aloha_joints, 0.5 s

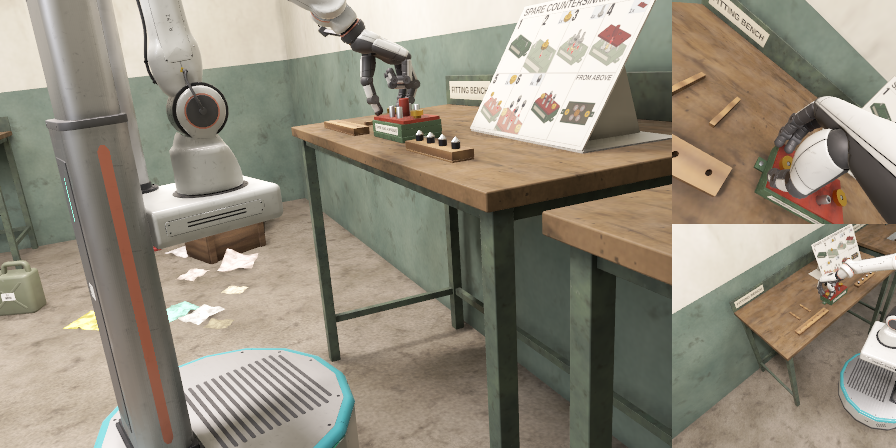R joints 9 -13 131 -18 28 7, 537 -75 932, 3 -1 -100, 96 -27 3, 39, tips 22 35 177, 34 95 178, 9 95 178, -14 57 94, -30 56 85. Torso joints 400. Base. Camera -375 -1227 1058, 50 82 -28, 83 -55 -11
[0.164, -0.231, 2.282, -0.307, 0.487, 0.130, 0.29, 0.022, 0.035, 0.177, 0.034, 0.095, 0.178, 0.009, 0.095, 0.178, -0.014, 0.057, 0.094, -0.030, 0.056, 0.085, 0.400, 0.000, 0.000, 0.000]

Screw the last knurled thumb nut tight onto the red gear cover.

[0.257, -0.197, 2.252, -0.151, 0.470, -0.074, 0.27, 0.023, 0.038, 0.176, 0.034, 0.096, 0.178, 0.009, 0.095, 0.178, -0.014, 0.057, 0.093, -0.030, 0.056, 0.085, 0.400, 0.000, 0.000, 0.000]
